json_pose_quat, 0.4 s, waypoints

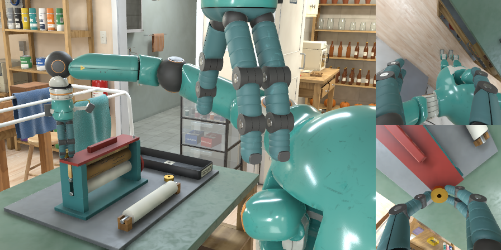R 492 -550 1053, 0 0 -100, -11 99 0, 23, tips 0 -20 144, 12 20 146, -12 20 146. L 316 195 1325, 0 0 -100, 0 -100 0, 126, tips 0 75 145, 12 -74 147, -12 -74 147. Base. Camera 449 521 1416, -26 -93 -27, -96 27 1
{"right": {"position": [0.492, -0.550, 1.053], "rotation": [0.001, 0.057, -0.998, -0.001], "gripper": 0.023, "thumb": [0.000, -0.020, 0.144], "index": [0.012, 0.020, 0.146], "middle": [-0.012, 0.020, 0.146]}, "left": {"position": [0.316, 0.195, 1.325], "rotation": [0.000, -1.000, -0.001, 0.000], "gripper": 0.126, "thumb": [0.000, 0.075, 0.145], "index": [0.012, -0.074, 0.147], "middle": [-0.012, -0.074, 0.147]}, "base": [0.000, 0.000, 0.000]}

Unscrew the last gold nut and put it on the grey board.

{"right": {"position": [0.493, -0.549, 1.054], "rotation": [-0.001, 0.510, -0.860, 0.001], "gripper": 0.008, "thumb": [0.000, 0.010, 0.128], "index": [0.012, -0.005, 0.135], "middle": [-0.012, -0.006, 0.135]}}
